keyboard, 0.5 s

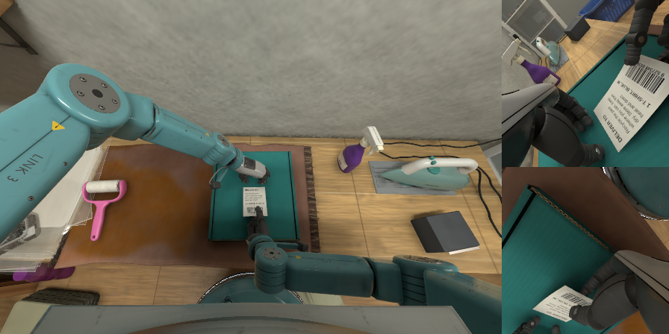R 18 617 128, -4 34 94, -28 90 -34, 5, tips 15 33 124, 15 61 125, 6 44 74. L 9 643 247, 0 100 0, -100 0 -1, 30, tips 16 -24 125, 21 -69 125, 4 -70 125. Base. Head 0 65. Camera 725, 0 91 42, 100 0 0

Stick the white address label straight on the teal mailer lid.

R> d84 r37 s27
